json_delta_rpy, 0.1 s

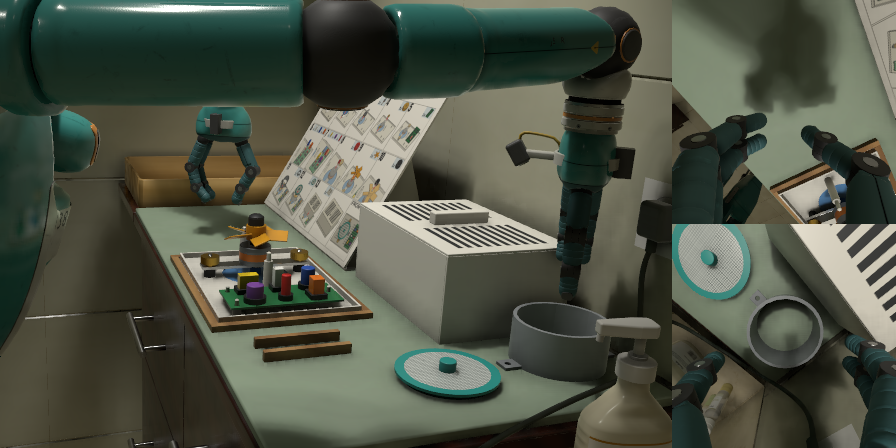R 661 -314 124, 0 0 -100, 64 77 0, 117, tips 0 -68 145, 12 66 146, -12 67 147. L 405 248 85, 0 0 -100, 83 -56 0, 33, tips 0 26 146, 12 -25 147, -12 -25 147. Base. Camera 128 -963 362, 36 90 -25, 93 -35 6

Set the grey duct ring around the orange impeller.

{"right": {"position": {"x": -0.5, "y": 1.5, "z": -12.1}, "rotation": {"roll": 0.0, "pitch": 0.0, "yaw": -0.1}}, "left": {"grip": 0.27}}
